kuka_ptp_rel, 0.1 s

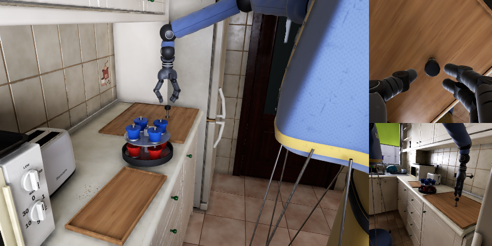R joints 102 54 -125 87 -65 8 -105, 794 -529 1024, 0 0 -100, -67 -74 0, 46, tips 0 -35 176, 15 33 178, -15 33 178. Torso joints 904. Base. Camera 156 759 1462, 35 -86 -38, -92 -39 4

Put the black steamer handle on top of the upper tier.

PTP_REL {A1 -0.27, A2 -0.02, A3 0.00, A4 -0.03, A5 0.22, A6 -0.13, A7 0.03}
